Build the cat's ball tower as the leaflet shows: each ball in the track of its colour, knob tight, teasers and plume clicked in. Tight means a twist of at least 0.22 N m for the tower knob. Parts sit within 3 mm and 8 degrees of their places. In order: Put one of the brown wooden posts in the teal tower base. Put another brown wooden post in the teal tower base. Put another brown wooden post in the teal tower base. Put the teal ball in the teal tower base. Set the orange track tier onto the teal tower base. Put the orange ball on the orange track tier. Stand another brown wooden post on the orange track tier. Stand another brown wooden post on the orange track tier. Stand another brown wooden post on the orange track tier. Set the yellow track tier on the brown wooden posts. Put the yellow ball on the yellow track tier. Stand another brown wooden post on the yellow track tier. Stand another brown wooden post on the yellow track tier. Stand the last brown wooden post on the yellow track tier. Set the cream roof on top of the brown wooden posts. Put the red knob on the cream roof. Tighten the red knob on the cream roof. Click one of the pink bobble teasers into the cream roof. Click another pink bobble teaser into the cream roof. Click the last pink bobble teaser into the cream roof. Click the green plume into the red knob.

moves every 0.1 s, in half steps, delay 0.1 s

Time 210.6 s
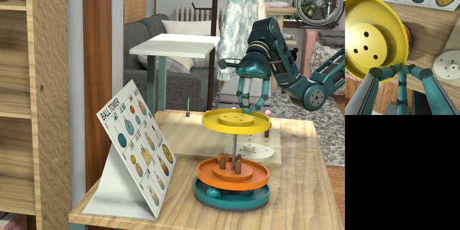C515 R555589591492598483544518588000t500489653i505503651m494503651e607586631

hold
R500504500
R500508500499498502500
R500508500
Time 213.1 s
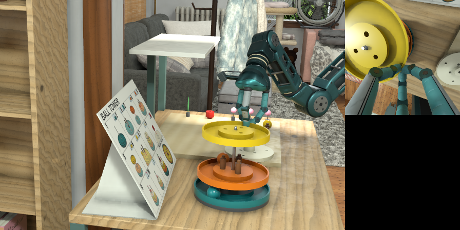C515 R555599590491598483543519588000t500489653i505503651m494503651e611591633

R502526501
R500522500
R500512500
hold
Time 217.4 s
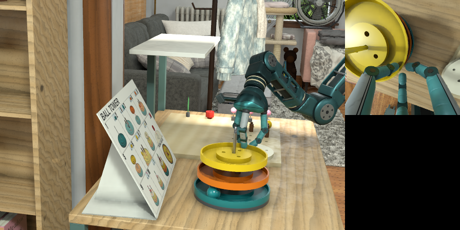C515 R555613591492598483543518588018t500482653i515509653m485509653e618598635

R502462513498504499500
R507468538498512499500t500501500
R513480568499520497500
R519492592501528494500
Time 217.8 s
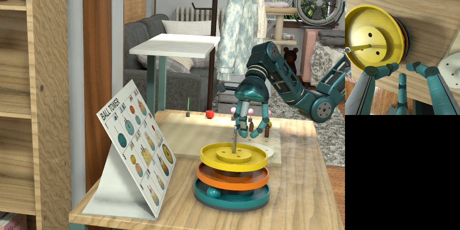C515 R556606596491598483548519586020t500481653i516509653m485509653e616596636

R521502604502530492500
R522508607502530492500
R524514608502530492500t500498500i502501500m498501500
R526516609504530493500
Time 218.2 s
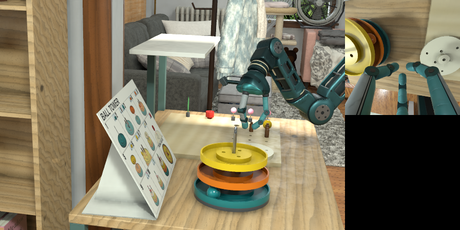C515 R560606617492599485565516574019t500482653i516509653m485509653e619601645

R527516607504530493500t500496500i504502500m496502500
R528518608504528493500
R529518606504530493500t500496500i504502500m496502500
R529518606506530494500t500497500
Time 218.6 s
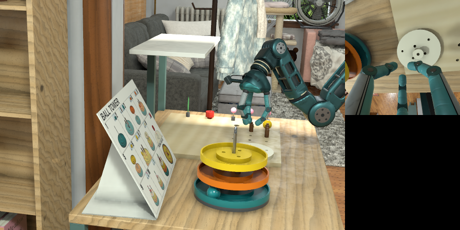C515 R566610639494599488580512559027t500478653i519511653m481511653e624606655

R530518605506530494500t500496500i504502500m496502500
R532518606505530496500t500497500
R534516606505530496500t500496500i504502500m496502500
R535516605505530496500t500496500m497502500
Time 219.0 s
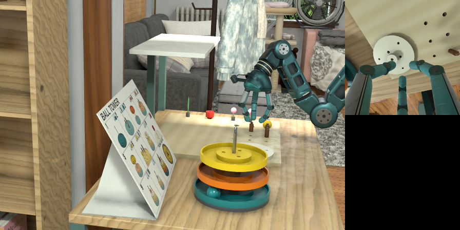C515 R572614661495600492591508540036t500474653i523513653m477513653e630609663

R536516603505532496500t500496500i504502500m496502500
R536516603505532496500t500497500m497502500
R537516604505532496500t500496500i504502500m496502500
R539518605505532496500
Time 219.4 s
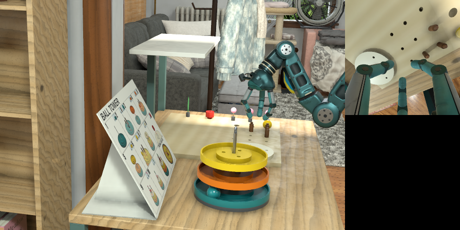C515 R579617683497600495598504519045t500469653i527515653m474515653e636611670

R540518603505532496500
R541520601505532496500
R541522597505532496500
R540524594505530498500
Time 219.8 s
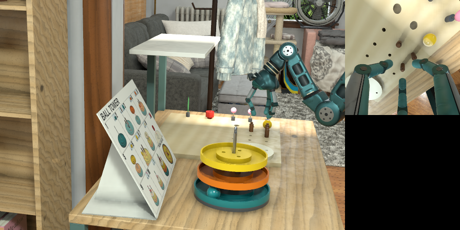C515 R588621704499600498600501496050t500467653i529517653m471517653e642611676

R537524583505528498500
R530526566504524497500
R524524549501518498500
R516522534501512498500
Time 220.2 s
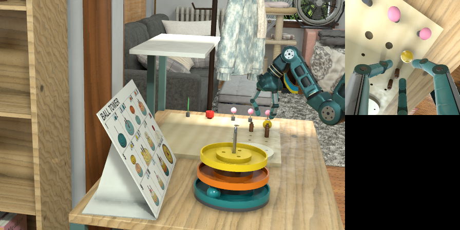C515 R595626720500600500597500477050t500467653i529517653m471517653e646612680

R509516521501508498500
hold
hold
R501500498502500501500
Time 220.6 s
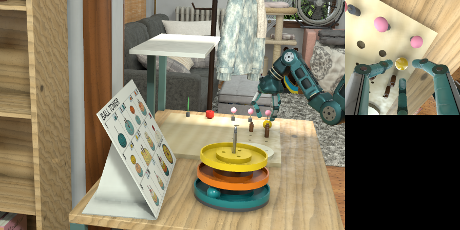C515 R597629724501600500596499472050t500467653i529517653m471517653e648612681

hold
hold
R497512501
R496524500
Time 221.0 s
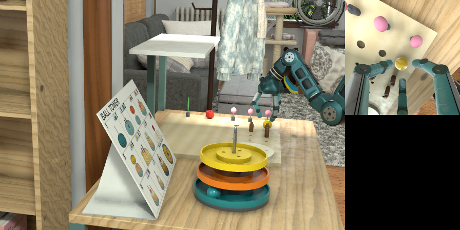C515 R597629724500600500596500472050t500467653i529517653m471517653e648612680

R496530498
R499526497t500503500i497498500m503498500
R501522498t500506500i495497500m505497500
R500516500
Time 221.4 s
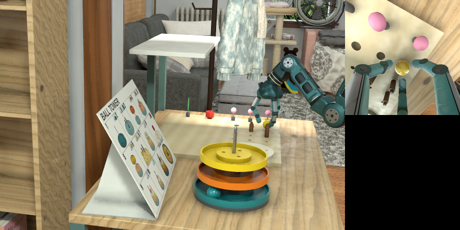C515 R596635724500600500596500472047t500468653i528516653m472516653e650613678

Rt500506500i495497500m505497500
Rt500506500i495497500m505497500
R500500500t500506500i495497500m505497500
Rt500501500i495497500m505497500
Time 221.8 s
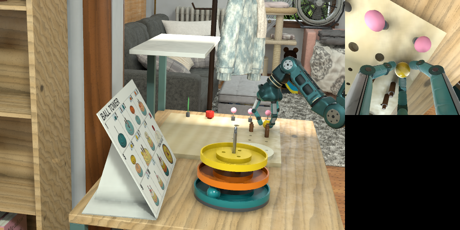C515 R596636724500600500596500472034t500475653i522513653m478513653e650614677

Rt500503498i497498498m504498498
Rt500506497i493496496m508496496
Rt500510496i489494494m511493494
Rt500510496m512493494
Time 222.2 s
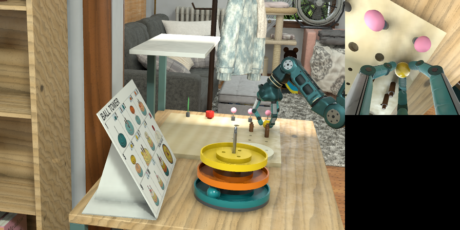C515 R596636724500600500596500472032t500476652i521512652m479512653e650614677

R500498500
R500492500
R500482500
R500468500i489493495
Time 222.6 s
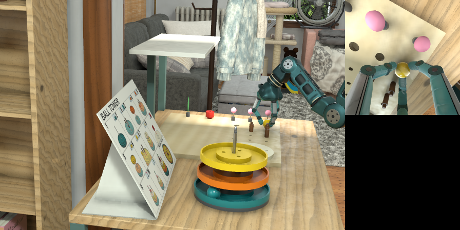C515 R596635724500600500596500472031t500477652i521512652m479512652e650614678

R497456496
R486454479500494500500
R472460458499486497500
R458464434499480497500
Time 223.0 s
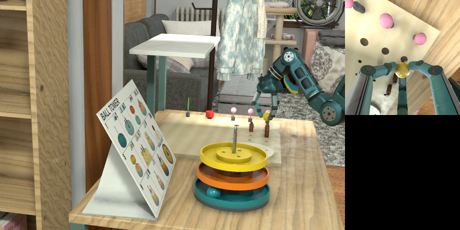C515 R595627721500600500597500475031t500477652i521512652m479512652e647612680

R450468419497476496500
R447472408496474498500
R448476406495474497500
R447478404496474498500
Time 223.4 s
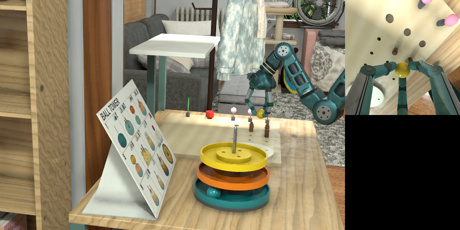C515 R585621704502600500600498492031t500477652i521512652m479512652e640610678

R447480404496474498500
R450482403496474498500
R451482401496476498500
R452482399496476498500
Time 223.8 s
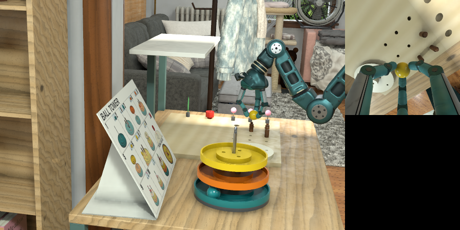C515 R574617684504600498599496511031t500477652i521512652m479512652e631608672

R452482399496476500500
R453484400497476501500
R455484401497476501500
R456482400497476501500
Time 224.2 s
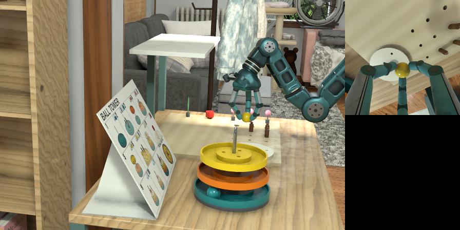C515 R565613663506600498596495527031t500477652i521512652m479512652e623604664

R457480398497478501500
R459482399499478502500
R461482400499478502500
R462482398499478502500
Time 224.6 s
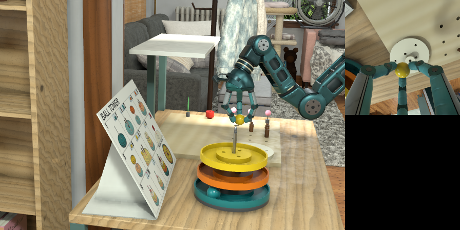C515 R556609642506600498590496543031t500477652i521512652m479512652e615599654

R463480396498478504500
R463480396498478504500
R465482395498478504500
R465484395498478504500
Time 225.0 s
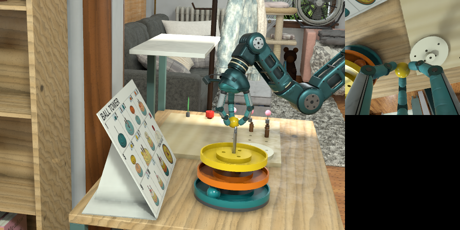C515 R548606621505600499582497557031t500477652i521512652m479512652e609592644

R467486396500478504500
R470488400499478506500
R474494404499480506500
R478502418500482504500
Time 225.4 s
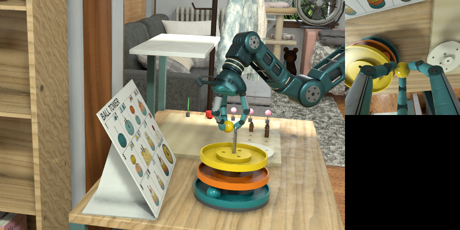C515 R542603600503600499573499569031t500477652i521512652m479512652e605583632

R481506433500484504500
R486512454500488504500
R491512470501492503500
R497508485
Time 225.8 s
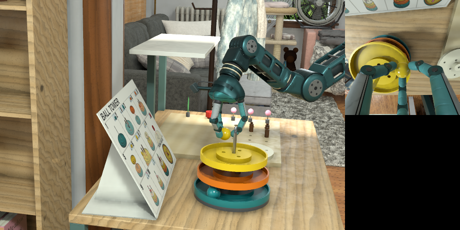C515 R538605587501600500565499576031t500477652i521512652m479512652e603577625

R498502495
hold
hold
hold
hold
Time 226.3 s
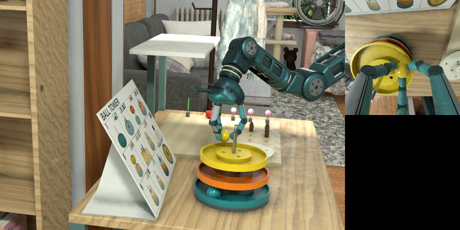C515 R538605586500600500564500577031t500477652i521512652m479512652e603576624

R500510500t500509497i490493496m511492495
R500520500i490493496m511492495
R499524502498500499500i490493496m511492495
R499520502i490493495m511492495
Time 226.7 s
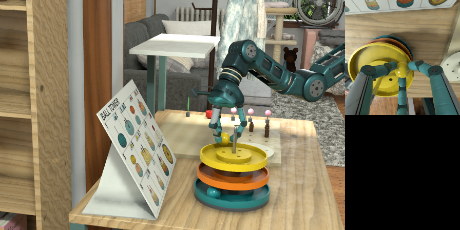C515 R538608586500600500564499576031t500477652i521512652m479512652e604577624

R500512500i490493495m511492495
R501506498i490492495m511492495
Ri490493496m511492495
R502502501i490493496m511492495
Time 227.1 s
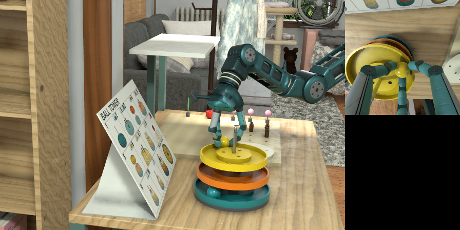C515 R538610586501600500564500576031t500477652i521512652m479512652e604578625

Ri490493495m511492494
Ri490492495m511492495
Ri490492495m511492495
Rt500507497i492494496m508494496
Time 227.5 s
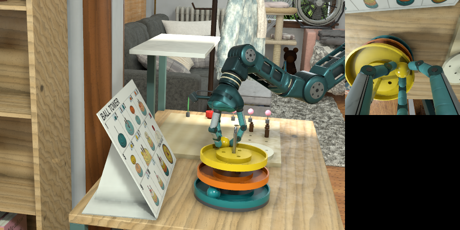C515 R538611586500600500564500576031t500477652i520512652m479512652e604579625

Rt500502499i497498499m503498499
Rt500499500i501500500m499500500
Rt500499500i501501500
Rt500498500i502501500m499501500
Rt500498500i502501500m498501500
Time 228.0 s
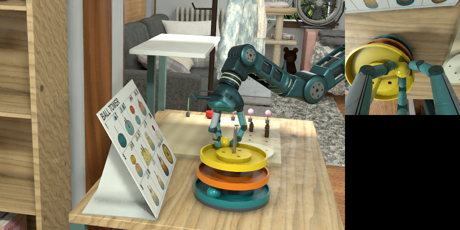C515 R538611586501600500564500576034t500475653i522513653m478513653e604579625

Rt500498500
hold
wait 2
R500492500t500496500i503502500m497502500
R500484500
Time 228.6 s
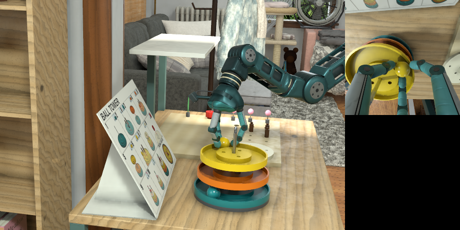C515 R538611586501600500564500576038t500472653i524514653m476514653e604579625

R498474499
R501470503499500502500
R504472518494504506500
R512480538491506509500
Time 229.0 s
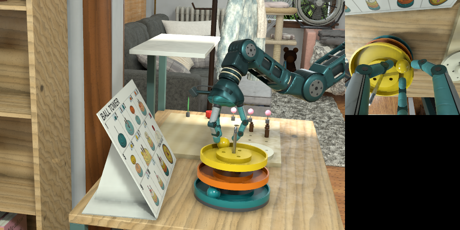C515 R538606586500600499564501577045t500469653i527515653m473515653e603577625

R519492562488508510500
R526502582491510509500
R533512595492512507500
R538516599494512506500t500501499i499499499m502499499
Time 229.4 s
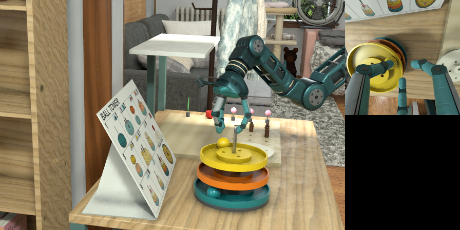C515 R541604597493599492568511572046t500469653i527515653m473516653e608587633

R541520601494512506500t500502500i499500500m501499500
R543522602495512504500t500503500i498499500m502499500
R544522600497512505500t500503499i496498499m504498499
R544522600497512505500t500502500i498499500m502499500
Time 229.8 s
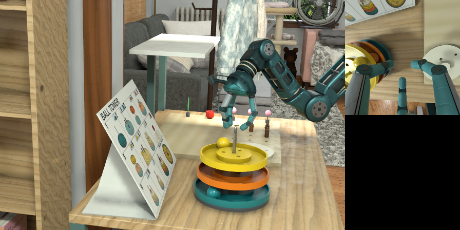C515 R549607618487598488573518566043t500470652i526515652m474515653e617599645

R547520600496512507500t500503499i497498499m503498499
R549520599496512507500t500505499i494497498m506496498
R550520597499514506500t500499500i500500501m501500500
R550520597499514506500t500502500i497498499m503498499
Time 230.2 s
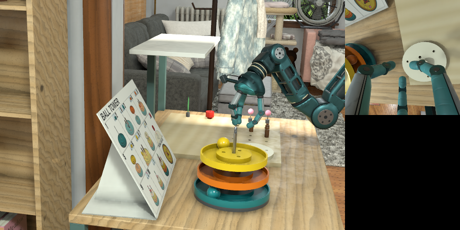C515 R558611638480597487578524558034t500474652i522513651m478513652e628608656

R551518595499516506500t500500501i501501501m499501501
R553518596501516507500t500501500i498499499m501499500
R554518594501518507500t500504499i494497498m506497498
R555520593501518507500t500500501i501500500m499500500
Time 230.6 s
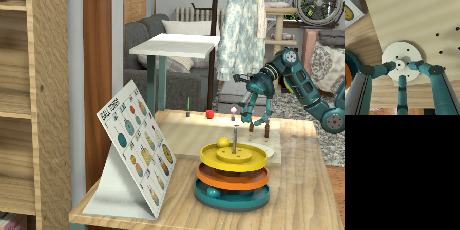C515 R569615658473596488582529549032t500475652i521512652m479512652e642614663

R556520591502520508500t500503499i498499499m503498499
R557522592502520508500t500500501i502501502m497502502
R556522586502520508500t500502499i499499500m501499500
R551526579502520508500t500504498i495497498m505497498
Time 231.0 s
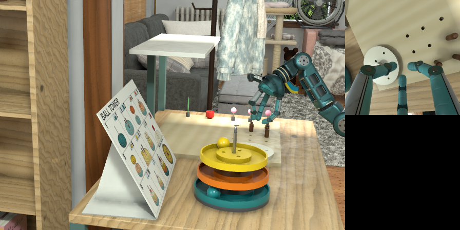C515 R580619677466594493586534538027t500477652i519511651m482511651e655617664

R545528565501518507500t500499501i501501501m499501501
R536528551500514504500
R525524534501512503500
R516522522499508502500
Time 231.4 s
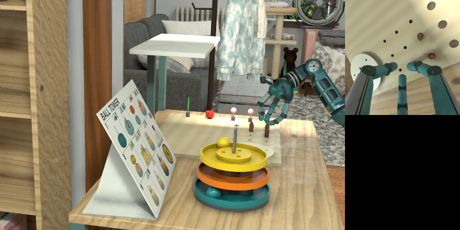C515 R589624692460592497588539527027t500477652i519511652m482511652e665619661

R508514511
hold
R500500500
hold
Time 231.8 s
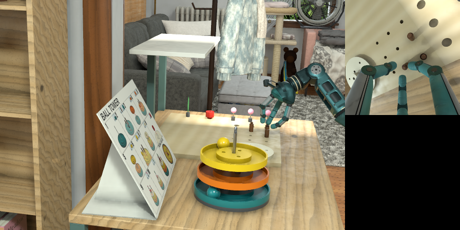C515 R591627695459591498589540524030t500476653i520512652m480511653e667619659

R500500500
R498510499
R498520499503500499500
R498524499
R498522499t500504500i498499500m503499500
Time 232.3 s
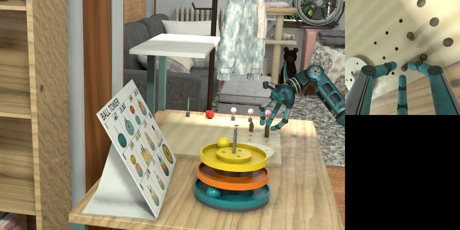C515 R591630695460592499589539524030t500476653i520512652m480511653e668619658

R500518500t500506500i496497500m504497500
R500512500t500506500
R500506500t500506500i495497500m505497500
Rt500506500i495497500m505497500
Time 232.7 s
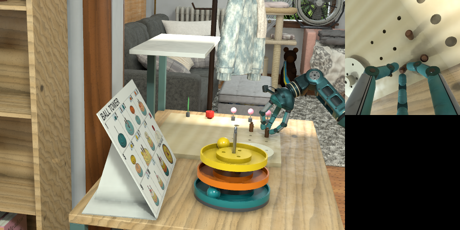C515 R591633695460592499589539524020t500482653i517510653m484509653e669619657

Rt500506500m505497500
Rt500506500i495497500m505497500
Rt500503498i497498498m503498498
Rt500506496i493496495m507496495
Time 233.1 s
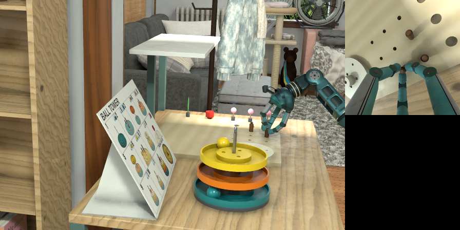C515 R591633694460592499589539524012t500487654i513508654m487508654e669619657

R500498500t500509495i489494493m511493493
R500492500t500509495m512493493
R500482500
R500476500i489494494m511494494
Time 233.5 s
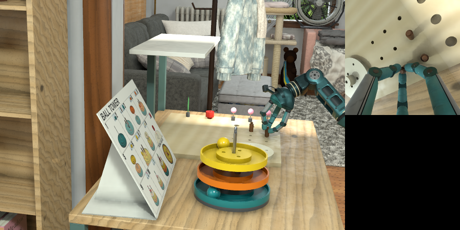C515 R591632694460592499589539524011t500488652i513507652m488507652e669619657

R500482500
hold
R500498500
hold
R500498500
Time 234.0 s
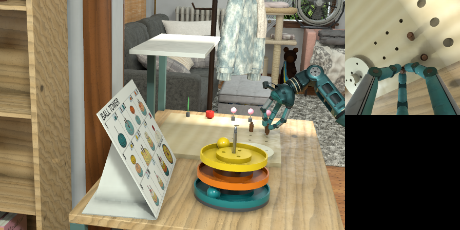C515 R591629694460592499589539524010t500488652i513507652m488507652e668619658

R500488500
R497476496
R487468482499490502500
R474464464499480502500
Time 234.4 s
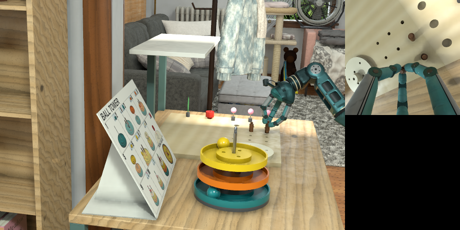C515 R591626694460592499589539525010t500488652i513507652m488507652e667619659

R461462441497470501500
R454464425496464500500
R449468416496460500500
R448470411496460500500
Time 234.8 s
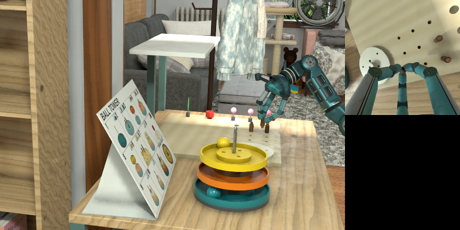C515 R583619681461591489581540543010t500488652i513507652m488507652e660618664

R447470408496460500500
R449472405494460499500
R448472402494460499500
R448474402495460497500
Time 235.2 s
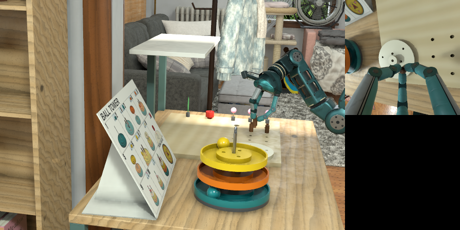C515 R572613661467591476566541563010t500488652i513507652m488507652e647615667

R447474399496462498500
R450474398496464500500
R451472397496464500500
R453472398496464500500
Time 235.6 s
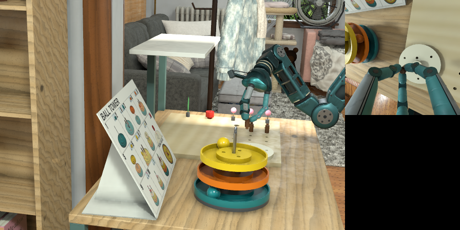C515 R562607640476591466548542577010t500488652i513507652m488507652e632610664

R454472399496464498500t500507497m512494494
R455472397496466498500
R455472397497468501500
R458472396497468501500i489495494m512495493
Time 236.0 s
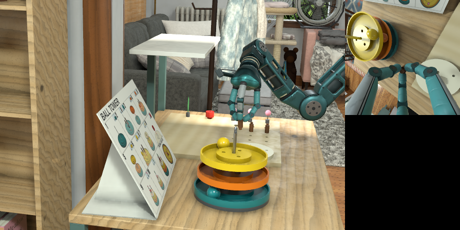C515 R553602618487591460528542586010t500488652i513507652m488507652e618601657

R461474395497468501500i489495494m512495493
R461476395497468501500i489495494m512495493
R463482396498470504500i489495494m511495494
R463486399498472504500i489495494m511495494
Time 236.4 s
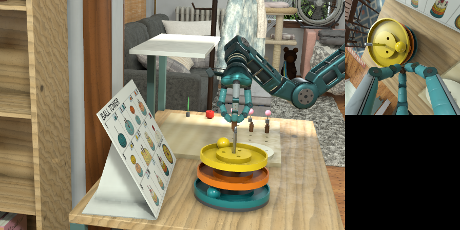C515 R546597596497590457507543590010t500488652i513507652m488507652e605589647

R466498407500474504500i489495494m512495494
R469508418500478504500i489495494m512495494
R473518436501482507500i489495494m512495494
R480524453501486507500i489495494m512495494
